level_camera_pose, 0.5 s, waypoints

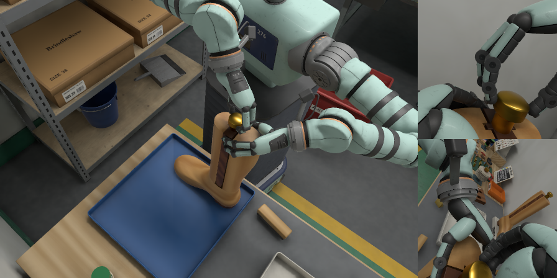R 89 536 404, -1 100 0, 45 1 -89, 32, tips 12 18 105, 18 63 105, 3 63 105. L 92 585 401, -71 41 58, 63 0 78, 50, tips 13 -8 105, 19 -70 106, 3 -71 106. Camera 934, 5 84 55, 100 -6 0
R522634351499600500545501411032t500500500i500500500m500500500 L523646350429541558563500578050t500500500i500500500m500500500

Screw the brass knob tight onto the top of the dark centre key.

R523634351500600500563500422012t502522494i500487497m500494499 L523646350429540558563500578035t502462489i499525495m500516496
